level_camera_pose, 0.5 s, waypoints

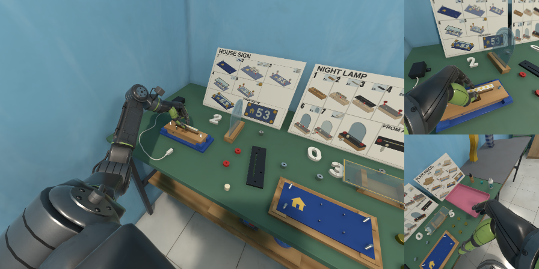R 473 198 -76, -6 65 76, 95 27 -17, 96, tips 15 -12 123, 21 106 124, 4 106 125, -13 107 122, -28 104 102. L -70 460 587, 49 82 -30, -53 1 -85, 0, tips 16 -36 124, 16 -58 125, 7 -45 63, -10 -43 56, -22 -42 51. Base. Head 39 41. Camera 1305, 0 66 75, 100 0 0
R618550231494565576595527483096t500500500i500500500m500500500r500500500l500500500 L482615397549582470447501415000t500500500i500500500m500500500r500500500l500500500 B500500500 E500500

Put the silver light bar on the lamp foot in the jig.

L482617397550582473449503414000t501494498i501506498r500501501l501500501
